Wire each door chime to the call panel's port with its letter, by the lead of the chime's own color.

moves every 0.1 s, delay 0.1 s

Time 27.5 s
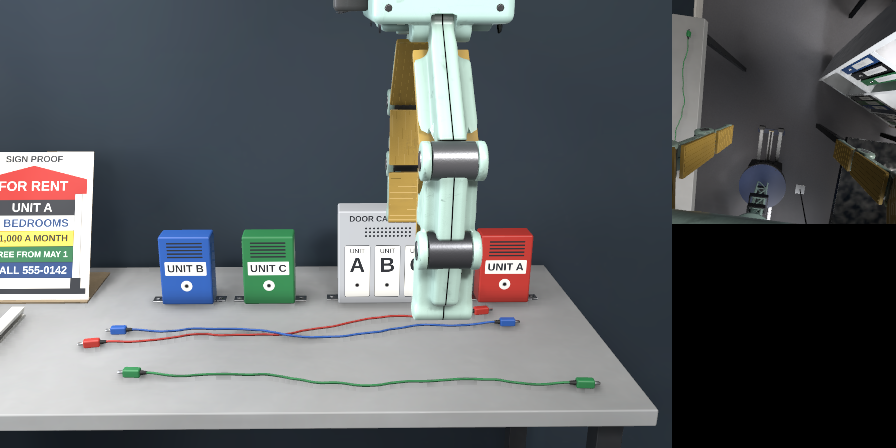C518 R513544371500600500501500400176e408407385

hold
B501500503
B504500510
B509500520
B513500530
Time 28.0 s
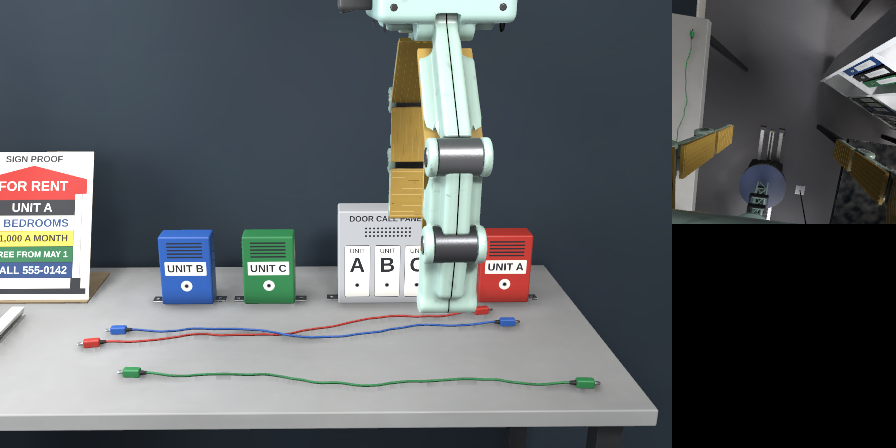C518 R515543377500600500503500400176e410407388

B517499539
B521498548
B526498556
B529497563
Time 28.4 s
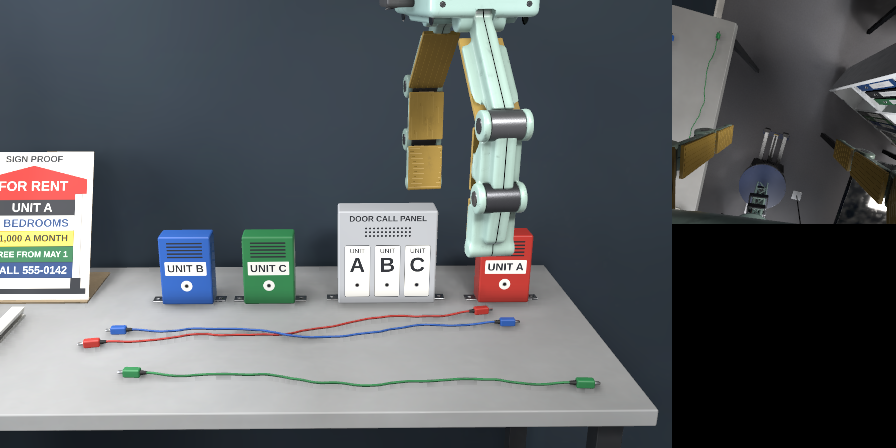C518 R525544407500600500517500402176e419407403

B532494568
B534492573
B535491577
B536488579
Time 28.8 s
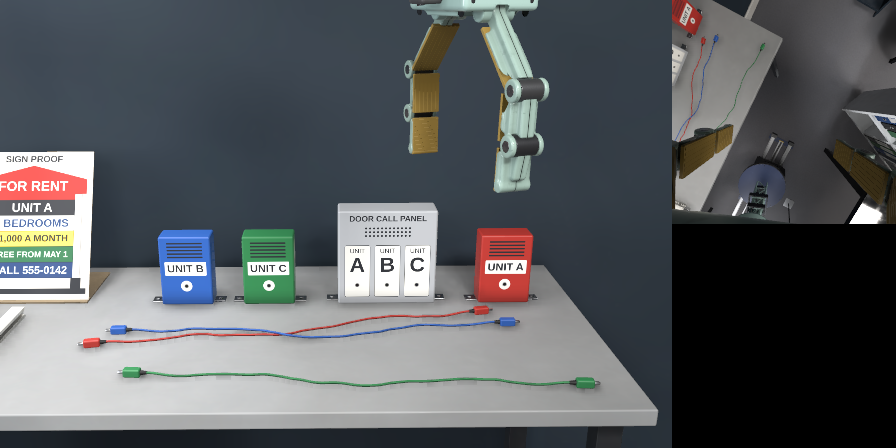C518 R533544453500600499538500408176e431407426

B536485580
B535483580
B533481579
B530480576
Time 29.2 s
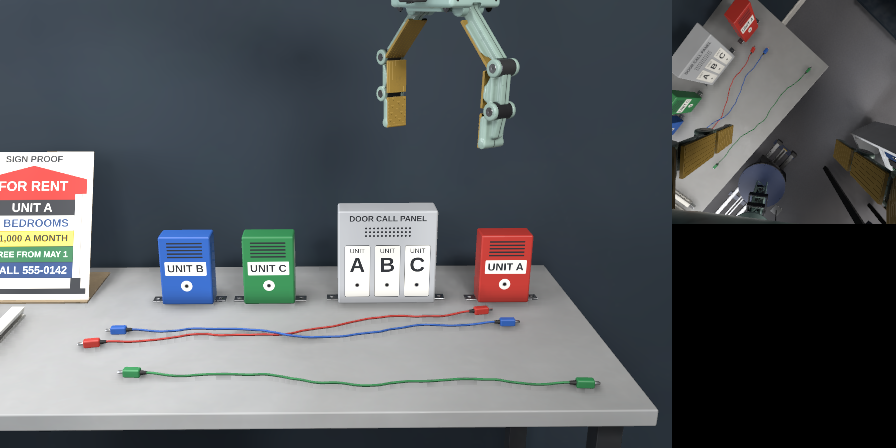C518 R531544500500600499559499420176e438407450

B527480572
B524481566
B521481561
B517482553
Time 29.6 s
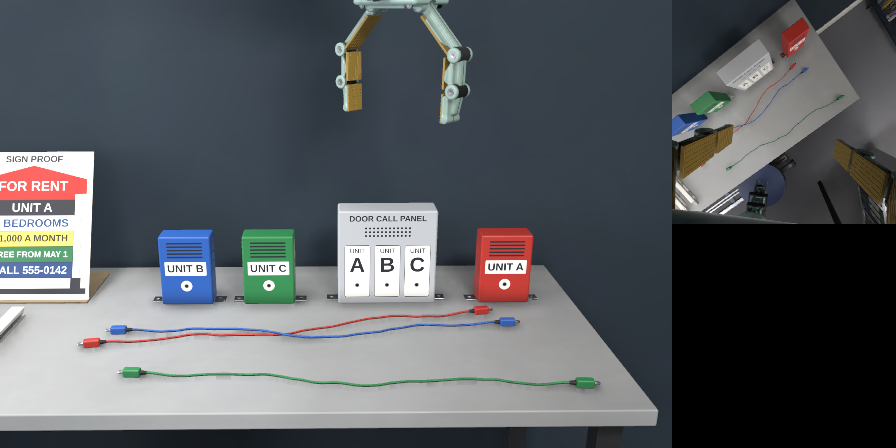C518 R520544536500600499575499433176e439407467

B514485545
B510488536
B507491527
B505494517
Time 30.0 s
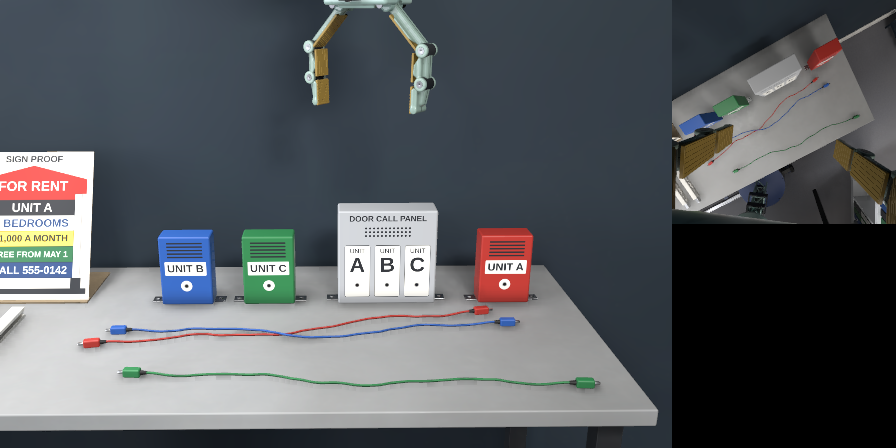C518 R510543553501600499582499442176e438407476

B502497508
hold
hold
hold
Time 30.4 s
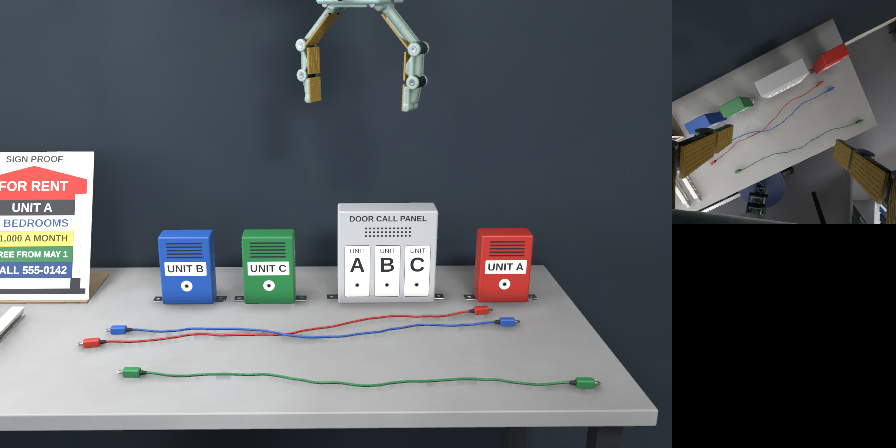C518 R509544555500600500583500444176e438407476

hold
hold
hold
R500503500e500503500
R500509500e500509500
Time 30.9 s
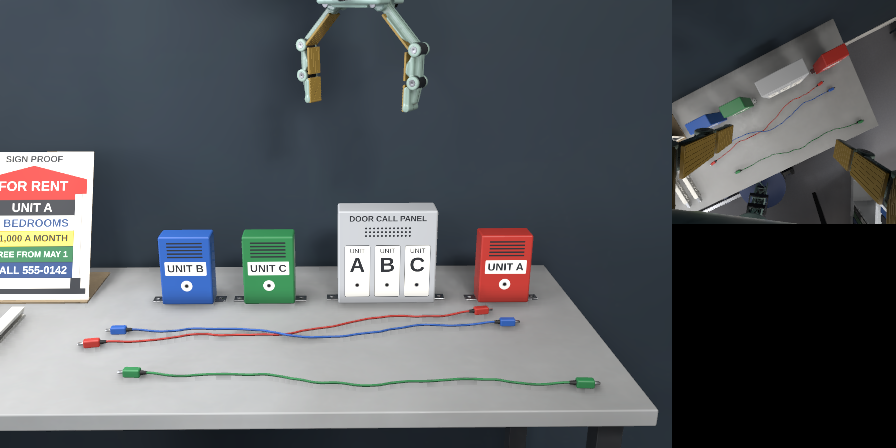C518 R509544555500600500583500444176e438407476

R500517500e500517500
R500523500e500522501
R500527500e501524501
R500525500e501523501
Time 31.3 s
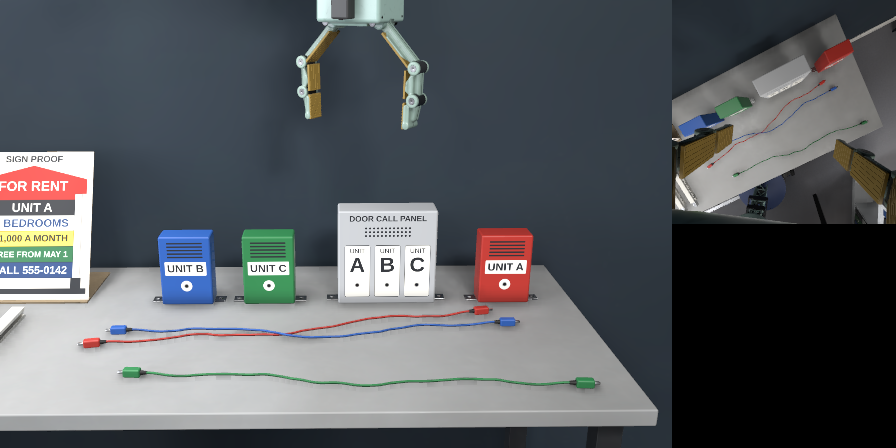C518 R509554555500600500583500444176e438416477

R500523500e500522501
R500521500e500521500
R500520500e500520500
R500520500e500520500
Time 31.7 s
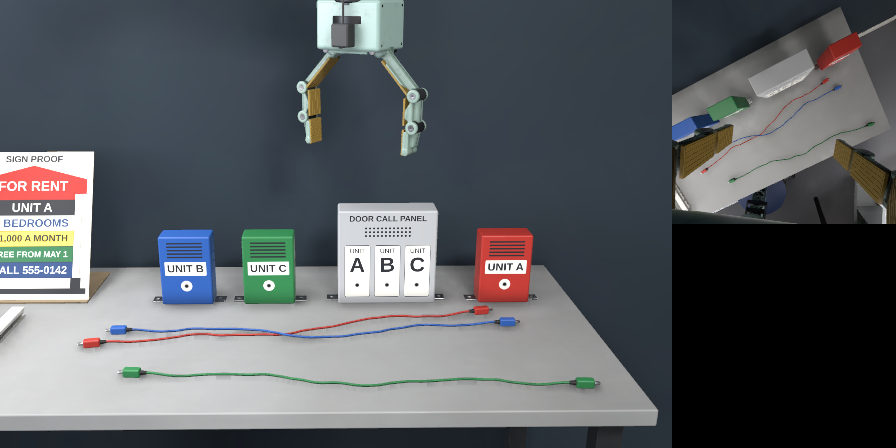C518 R509563555500600500583500444176e438425477

R500520500e500520500
R500520500e500520500
R500519500e500520500
R500518500e499520499
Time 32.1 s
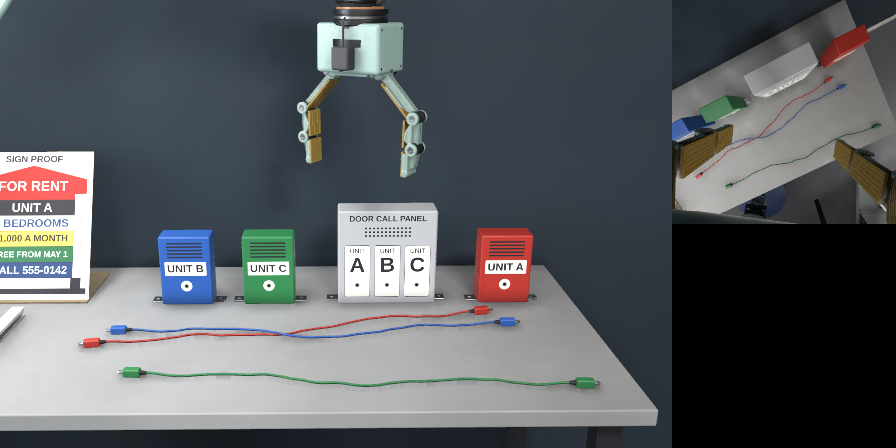C518 R509572555500600500583500444176e438434477

R500514500e498518498
R500506500e499510499
hold
hold
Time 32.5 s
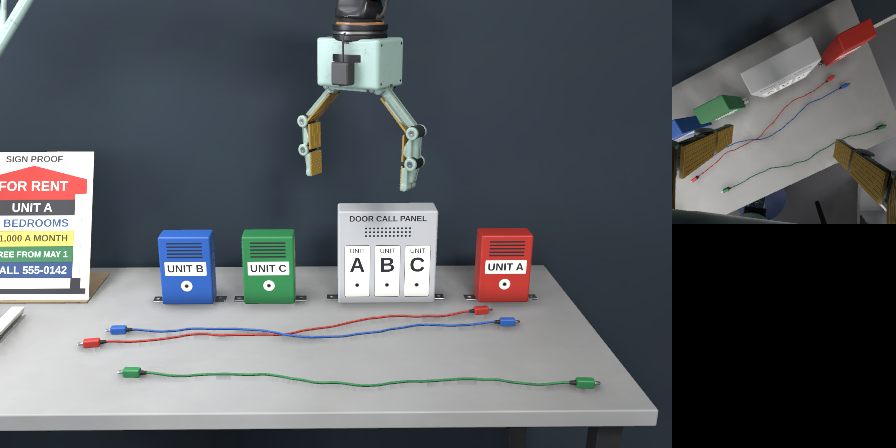C518 R509575555500600500583500444176e438439476

hold
hold
R513511500500504500460
R526521501500509499460
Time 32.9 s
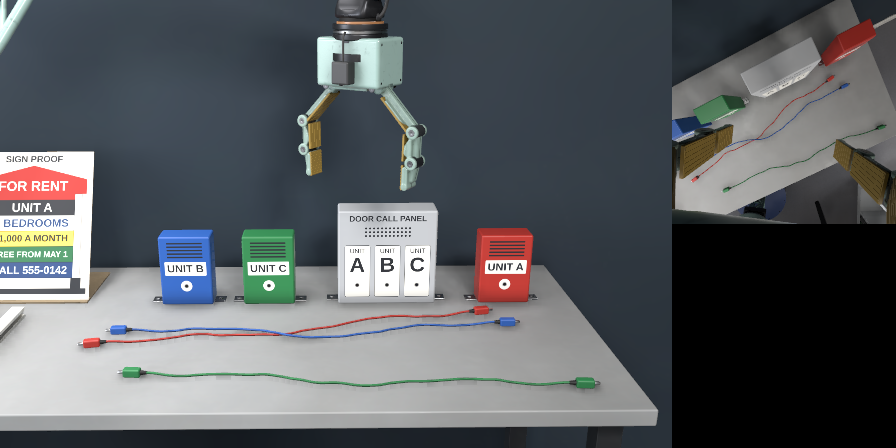C518 R511576555500600500581500442176e439440477

R537531502500514500460
R540531502501517499460
R542534502501518498460
R542534501501518498460
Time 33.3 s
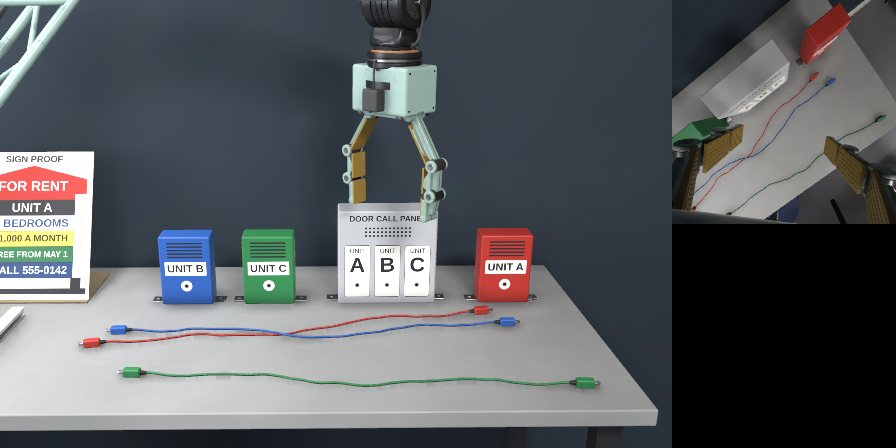C518 R530592556500600500562500422127e453451483

R542533502501518498460
R542534501501519497460
R542534502502519497460
R542534502502519497460
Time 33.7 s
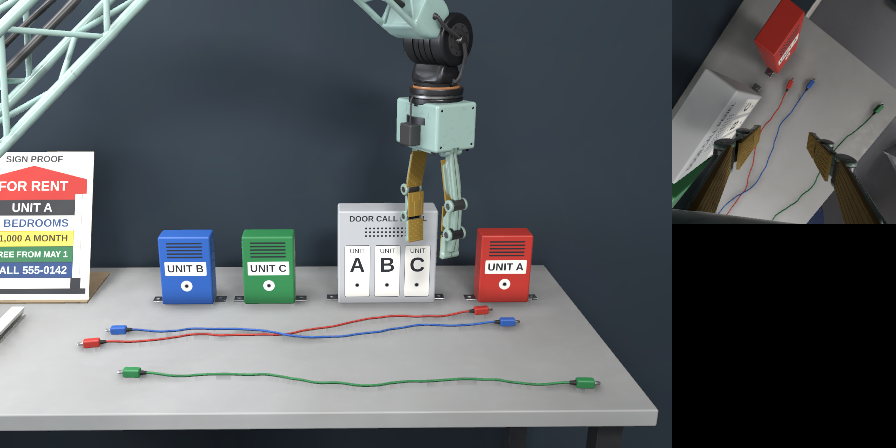C518 R546605556501600500541499409077e466465487

R543533501501519497460
R542533502501518497472
R542534502501518496500
R541533502501517496500
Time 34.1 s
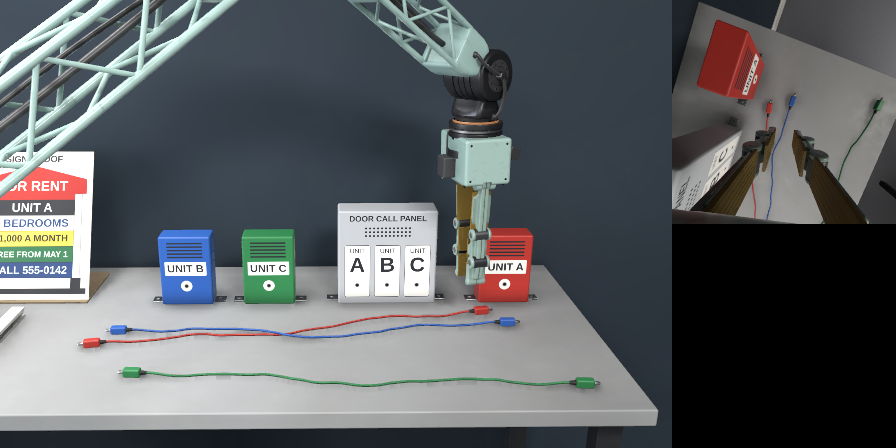C518 R564619556502600499514499401035e479482491

R534527502501513497500
R526520501501508498500
R514510500
R505504500
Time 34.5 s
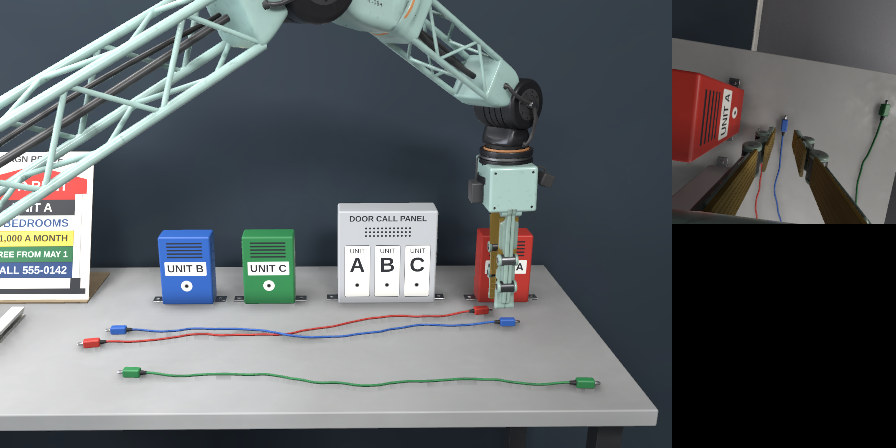C518 R575628557503600499501499400035e487494492

hold
R500500501501500498500
hold
hold
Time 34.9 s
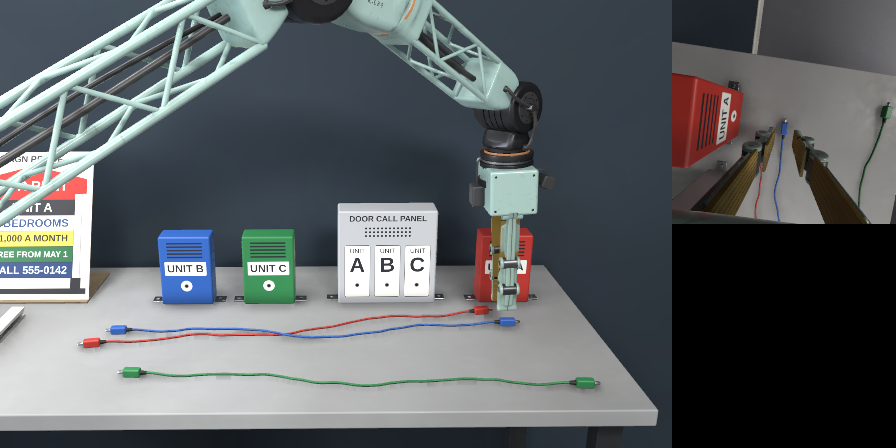C518 R575628557505600500501500400035e486492492

hold
R501512500
R501523501
R501526501
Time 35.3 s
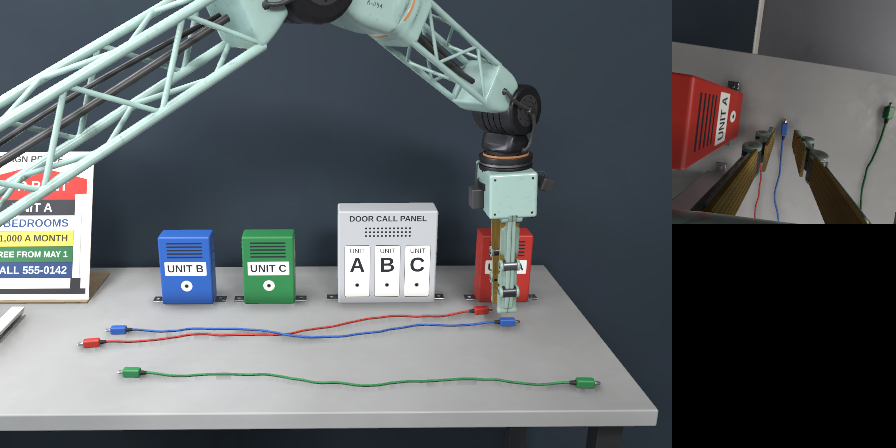C518 R575633557505600500501500400035e487495493

R500517500
R500508500
hold
hold
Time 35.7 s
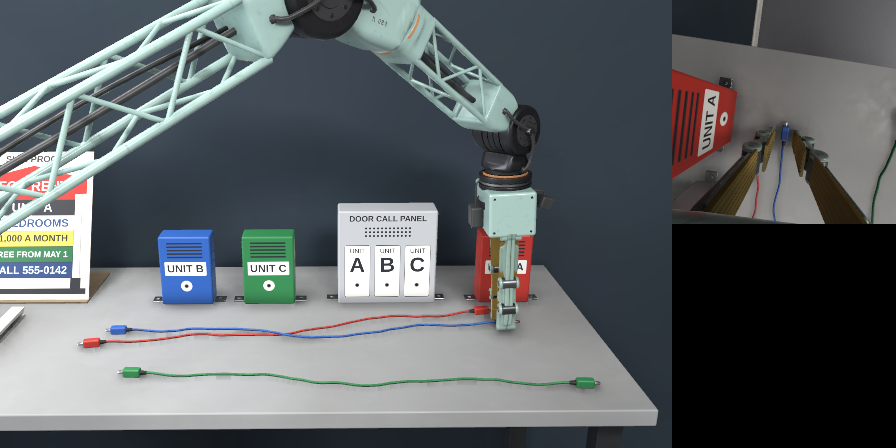C518 R575638557505600500501500400035e488498493

R500500500500500500466
R500500500
hold
hold
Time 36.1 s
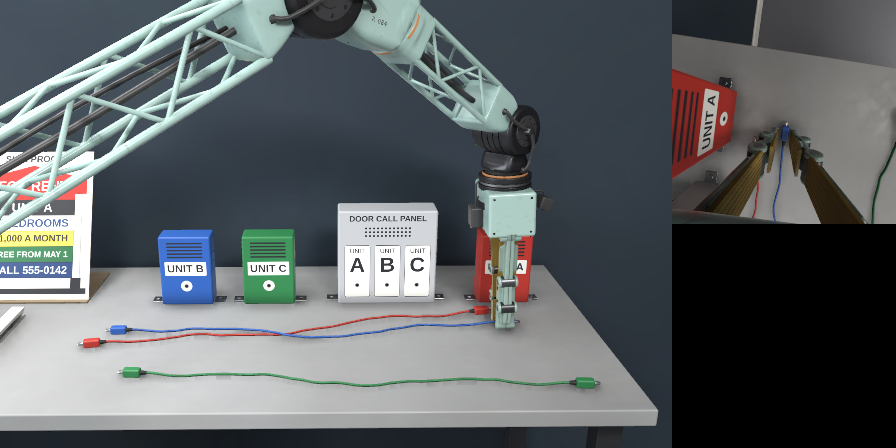C518 R575638557505600500501500400013e488497493

hold
hold
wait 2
R494489500500497500500
R488478500500494500500
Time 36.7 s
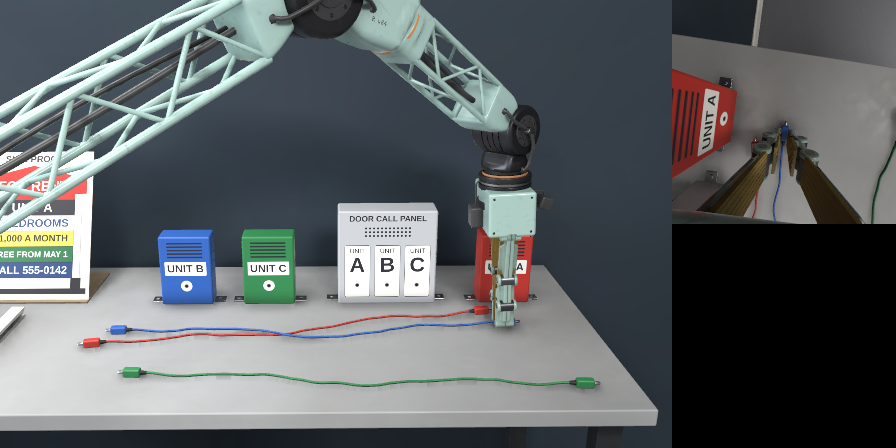C518 R575637557505600500501500400013e488496493

R485475500500489500500
R485482500499484501500
R483487500499482501500
R482487500500482501500
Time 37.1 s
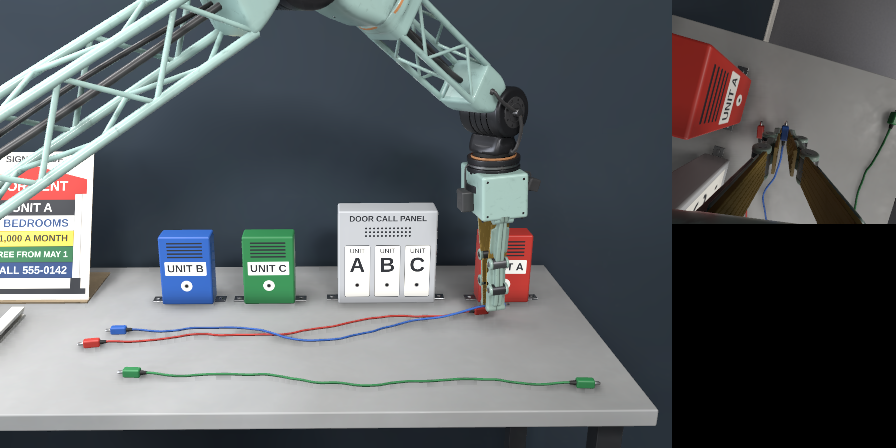C518 R569628557506600501521500402013e482486492

R480489500500482501500
R479492501499482501500
R478494501499483501500
R478496501499483501500
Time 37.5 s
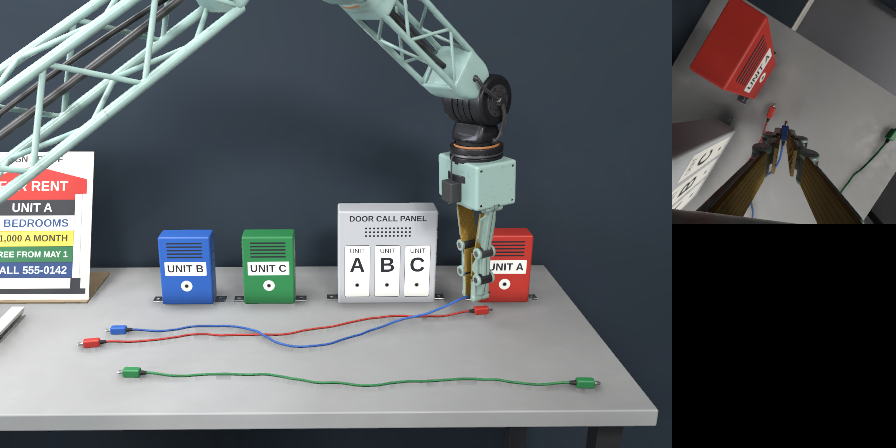C518 R560624558505600503547500412013e476478491

R478497500500482501500
R478497500500482501500
R478499500500482501500
R477498501500482501500
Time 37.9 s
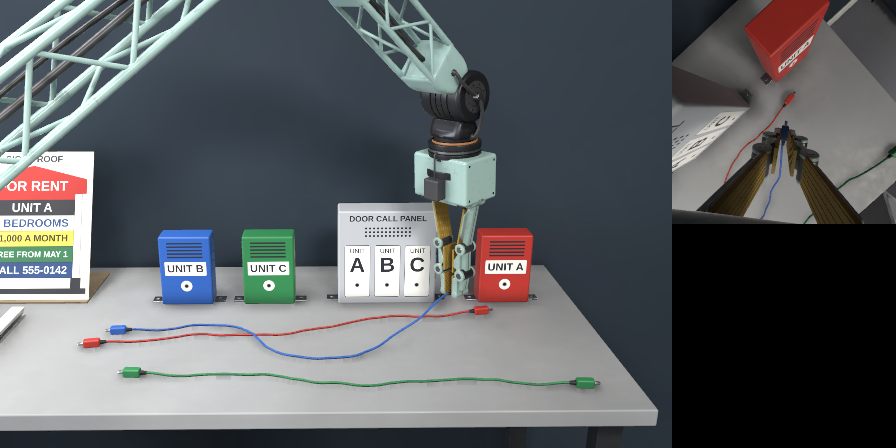C518 R550623558505600504569500427013e471472490

R477499501500482501500
R477500500499483501500
R478500501499483501500
R478500502500482501500
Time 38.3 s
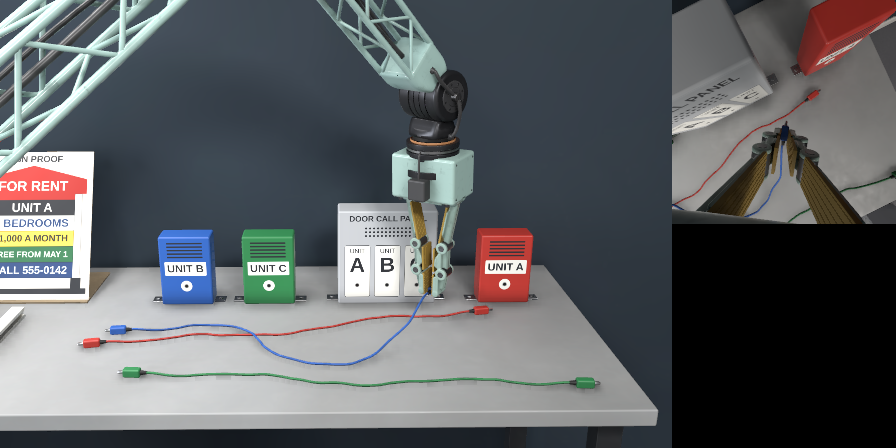C518 R540623558503600505586499449013e466468490

R478501504500482501500
R478502506500482501500
R480504509500482501500
R482506511500482501500
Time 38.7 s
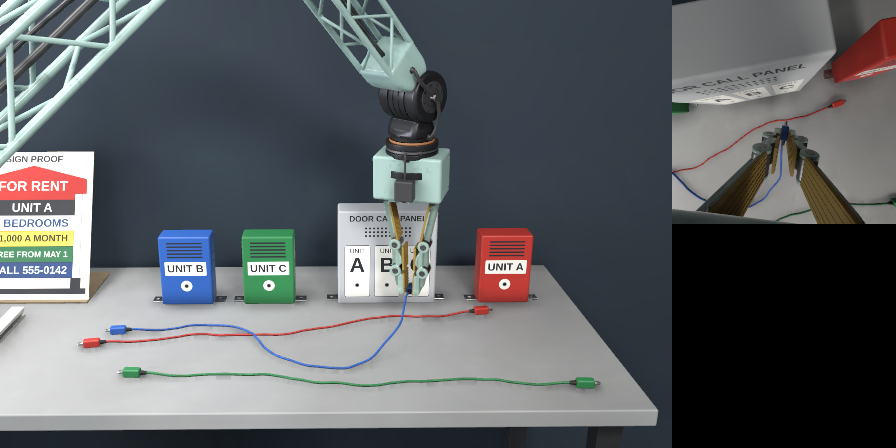C518 R531623560502600505597500474013e462466492

R485508515500483501500
R488510517500484500500
R494511519500490500500
R497511518
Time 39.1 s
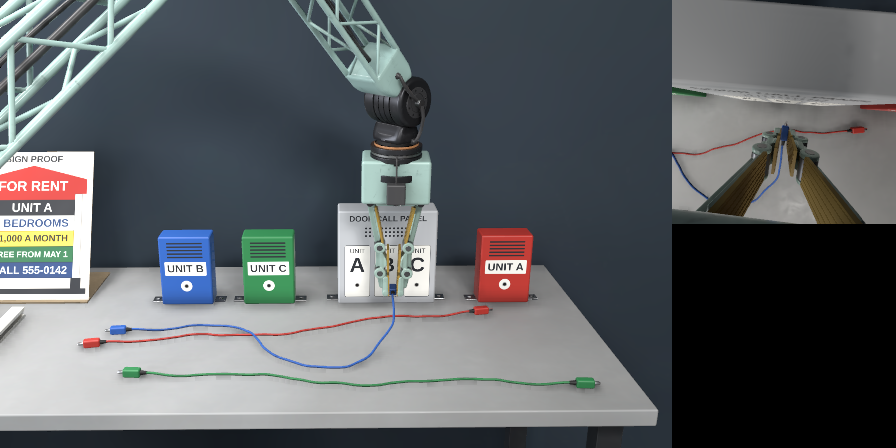C518 R525627567500600505600500499013e461469497

R499507511
R500501504
hold
hold
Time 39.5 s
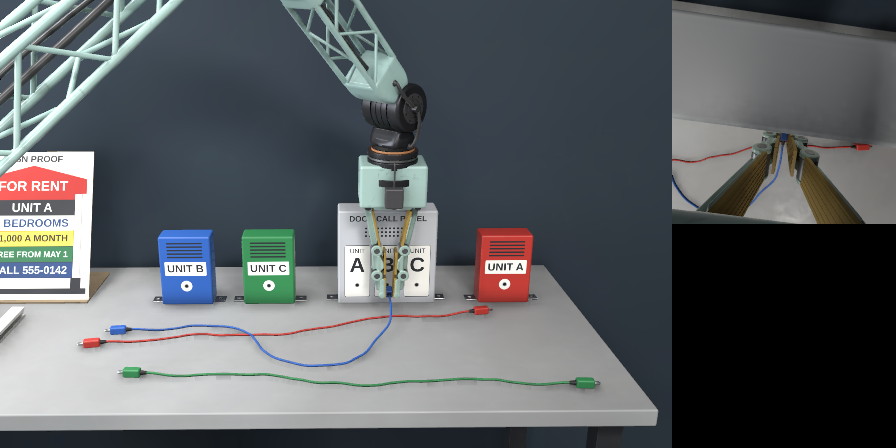C518 R524629571500600505600500500013e461471499

hold
hold
R500500501500499500500
R499501503
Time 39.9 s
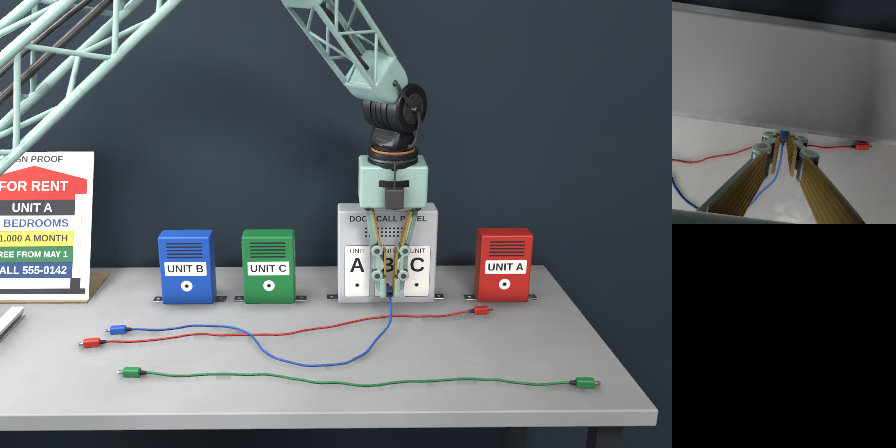C518 R524629572500600505600500501013e461471499

R499501504
R500500505
R500499505
R500500505
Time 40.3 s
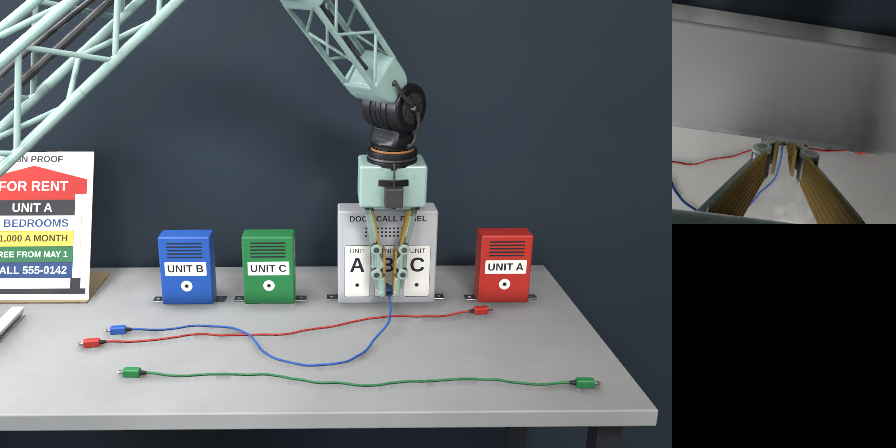C518 R524629573500600505600500501013e461472500

R500500505
R500500506
R500500506
R501500507
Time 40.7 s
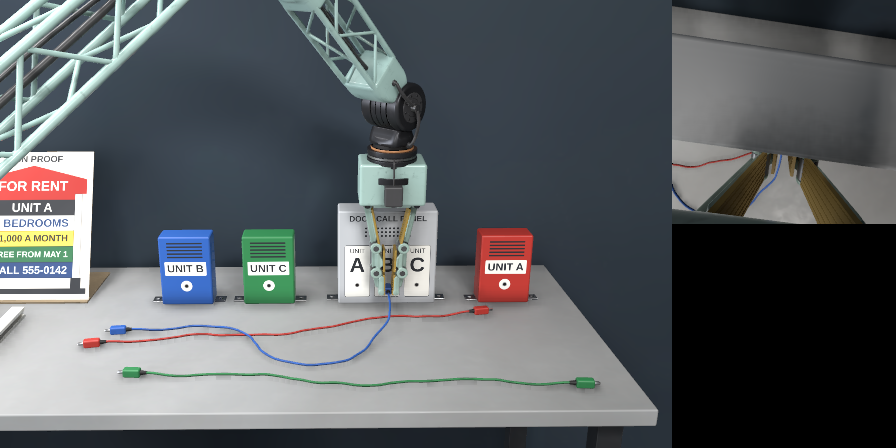C518 R524629575500600504600500501013e461473502

R501500508
R501500508
R501500509
R500500508
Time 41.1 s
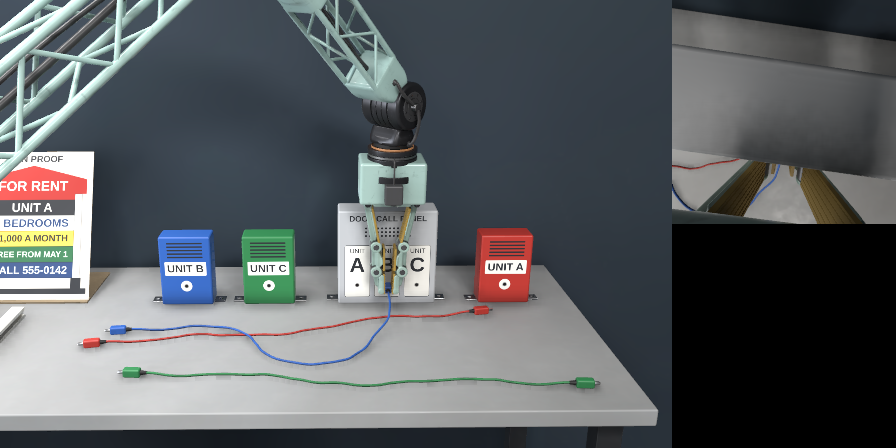C518 R524629576499600504600501501013e461475503

R500500508
R501500510
R501500511
R500501501500500500500
R500501500502500499500
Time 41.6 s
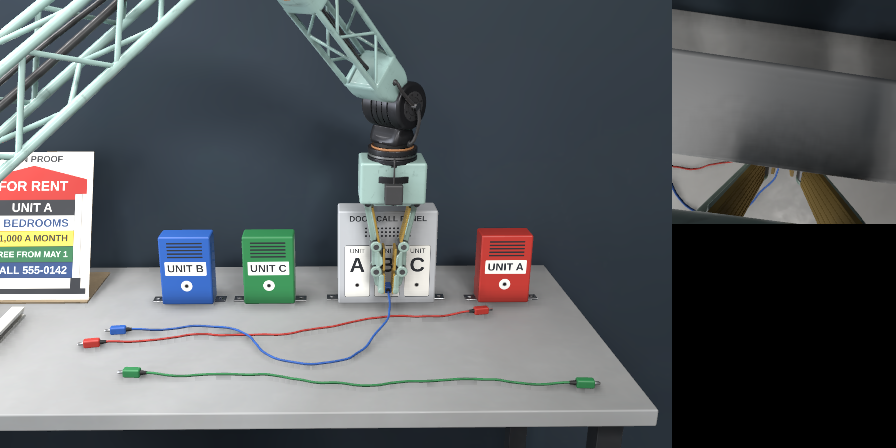C518 R524629576499600503600501500013e461475503

hold
R499500502
hold
hold
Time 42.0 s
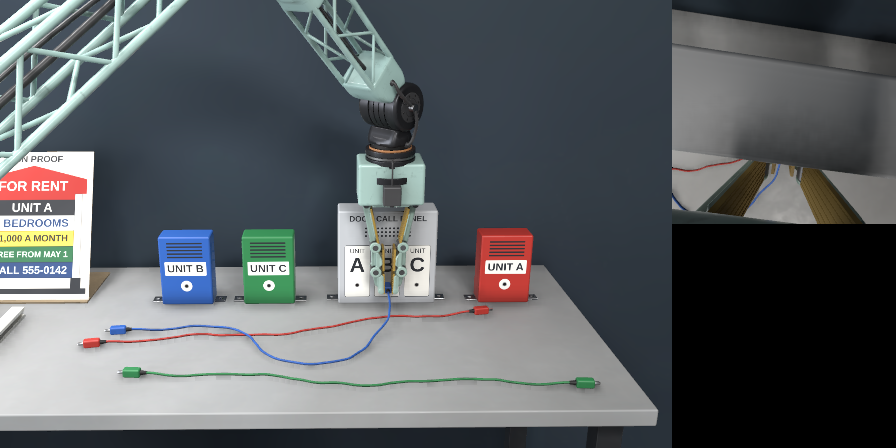C518 R524629576500600504600500500013e461474503

R500500501
R500500500501500500500
R500500499
hold
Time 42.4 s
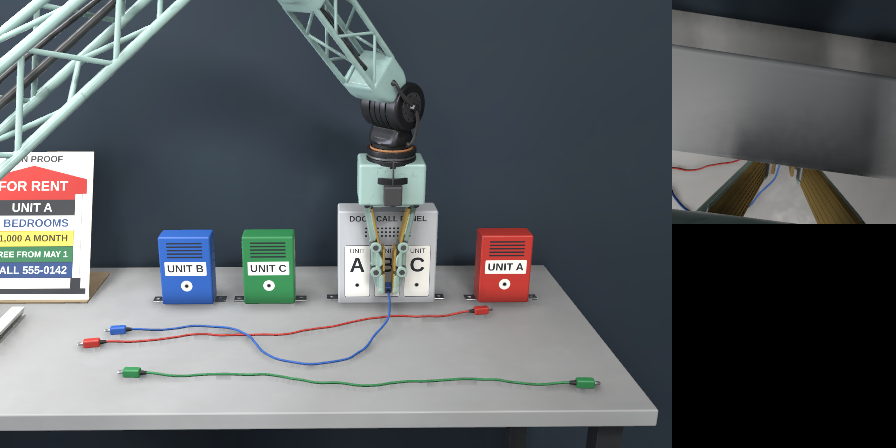C518 R524630576500600505600500500013e461474502

hold
R499500500500500500521
hold
hold
hold
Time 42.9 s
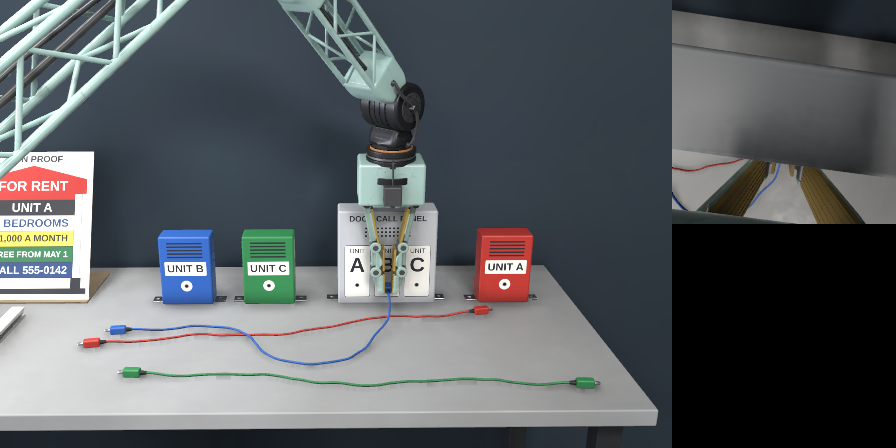C518 R524630576500600506600500500022e461473502

hold
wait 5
R501500499
hold
hold
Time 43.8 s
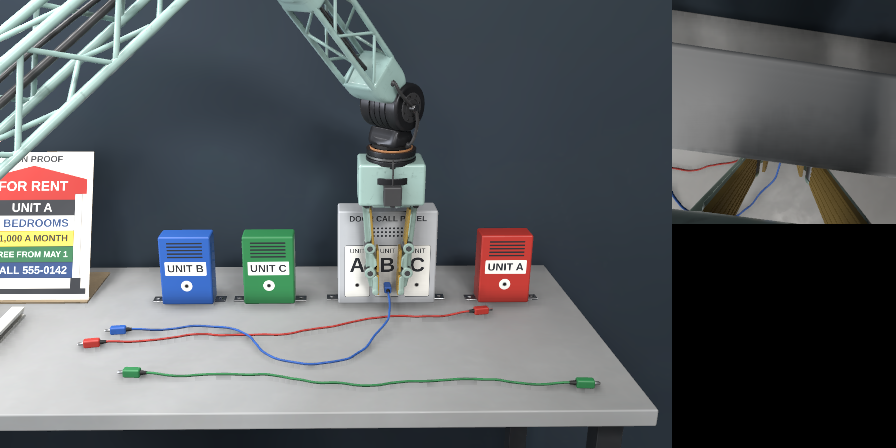C518 R524630576500600506600500500034e461473502

hold
R498489489
R494479478500499500500
R482474473500496500500
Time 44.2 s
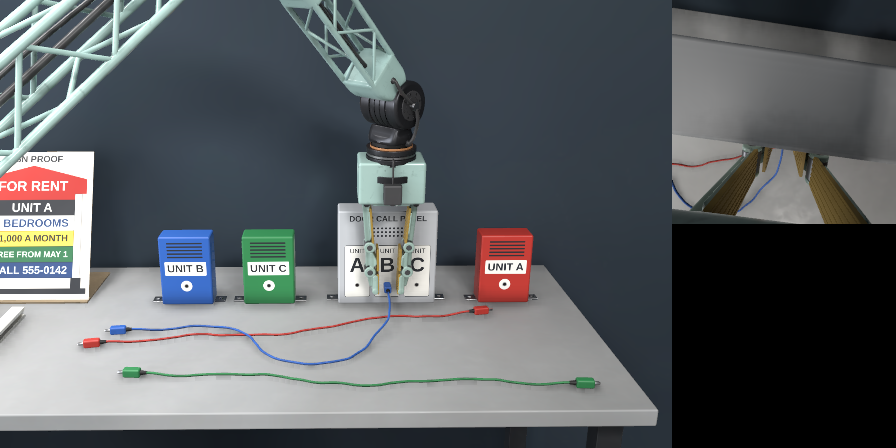C518 R523625571500600506600500501034e459468498

R470480476499491500500
R461487482499486500500
R457493488499483501500
R455499493498482501500
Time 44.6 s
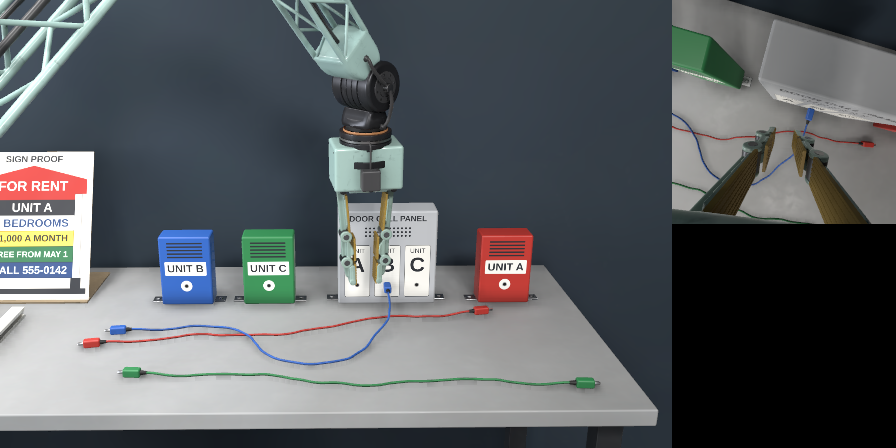C518 R508619563500600507598498520034e449455492

R455499494498482501500
R455500494499482502500
R456500494499482502500
R456500495499482502500
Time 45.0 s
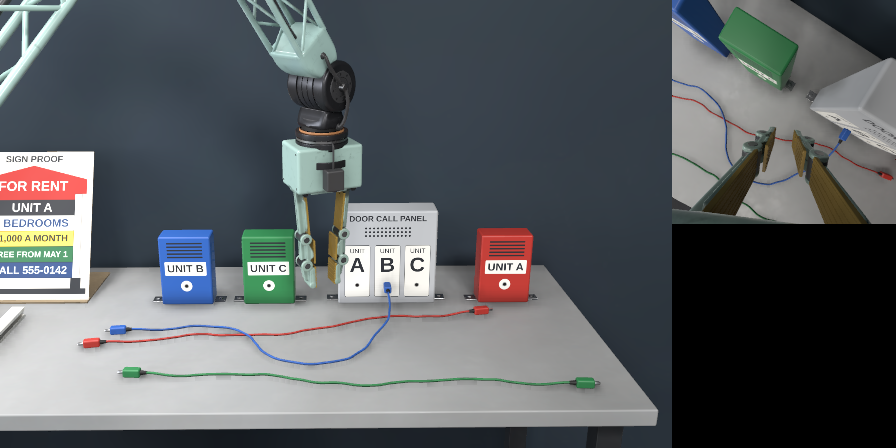C518 R488619561499600506589498545034e439449491

R455500495499482502500
R455501494499482501500
R455500494499482501500
R455500494499482502500
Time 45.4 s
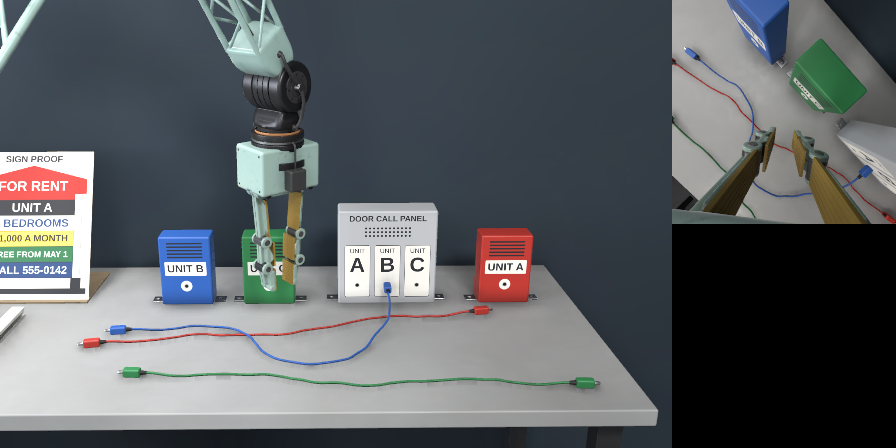C518 R469619558498600504573498568034e429444491

R456500494499482502500
R456500494499482502500
R456500495500482502500
R456500494500482502500
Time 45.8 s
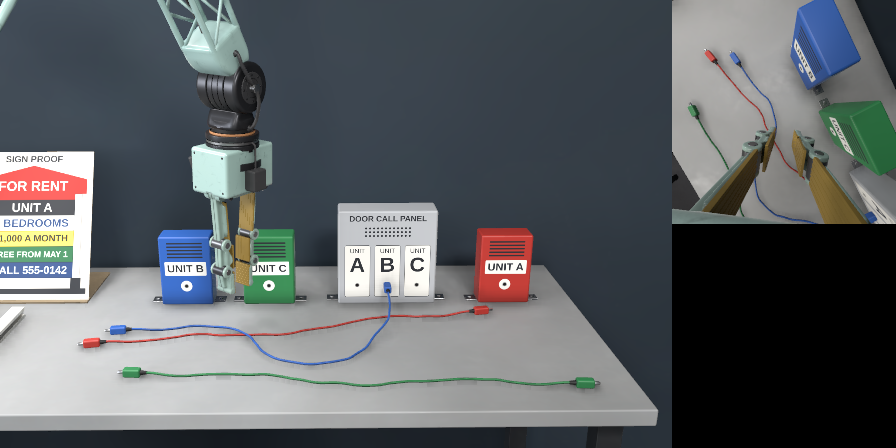C518 R447619556497600503549499587034e419440491

R456501494499482501500
R456503495499482501500
R456504494500482502500
R457507494500482502500
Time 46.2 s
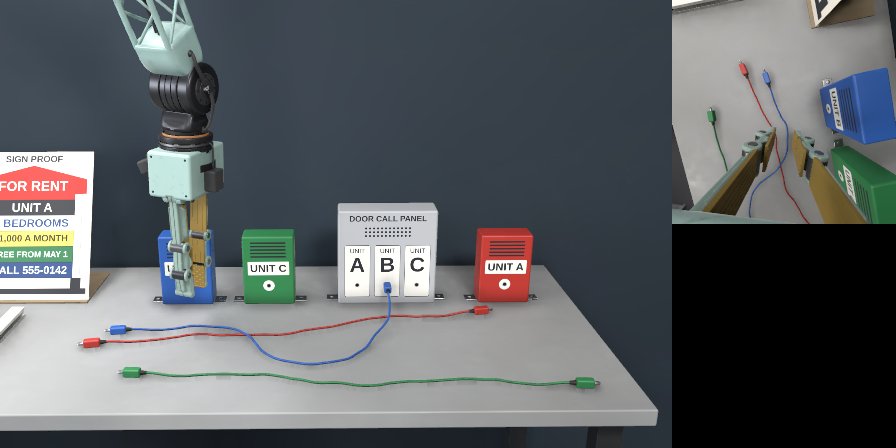C518 R430620554496600502527499596034e408437492

R457509495499482502500
R457512494499483502500
R459513494500484502500
R465512495500489501500
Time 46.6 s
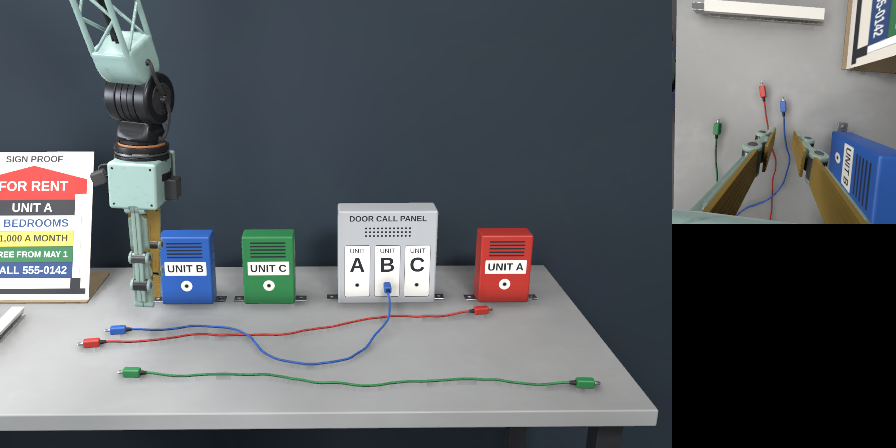C518 R411625551496600500501500600034e399437496

R473510497500495501500
R485506498500498502500
hold
hold
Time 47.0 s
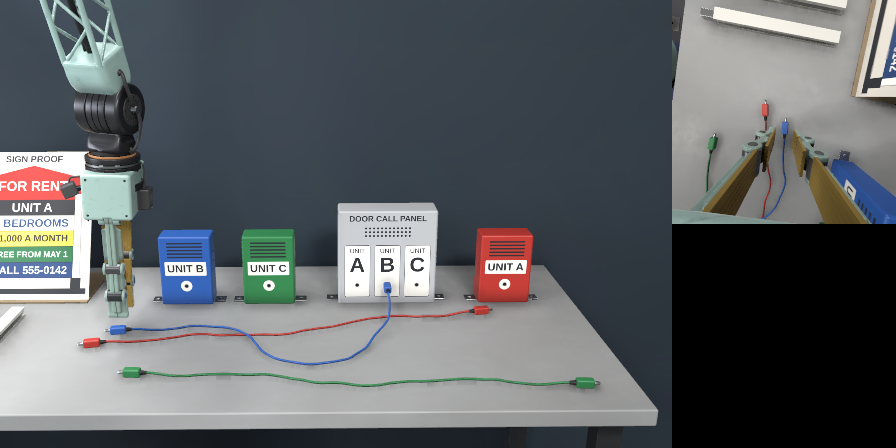C518 R404628550496600500495500600034e395438498

hold
hold
hold
R500512501500496500500
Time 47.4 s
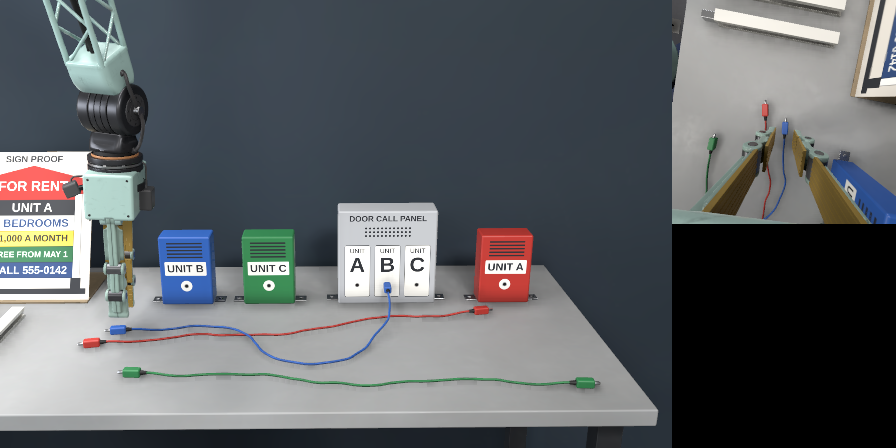C518 R404628551495600500496500600034e396438498

R500524502500493500500
R500526503500495500500
R500517500
R500509500
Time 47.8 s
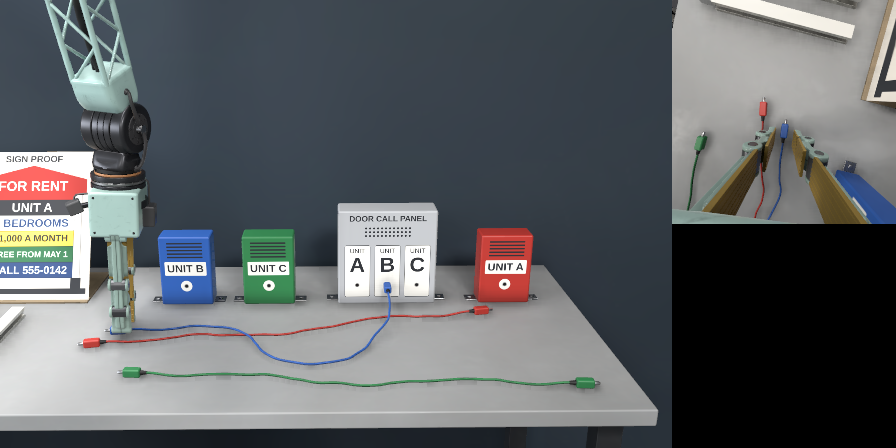C518 R404637551495600499489500599034e397444506

hold
hold
R500499500500500500466
hold
